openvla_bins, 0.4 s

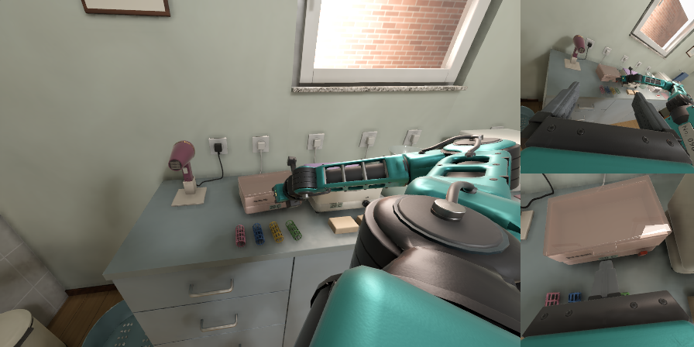R 72 88 644, -18 34 92, 96 -13 24, 0. L -327 70 80, 36 -22 90, 90 -17 -40, 94. Camera 479, 0 -88 -47

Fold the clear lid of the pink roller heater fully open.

123 138 152 128 128 128 1 128 128 128 128 128 128 255
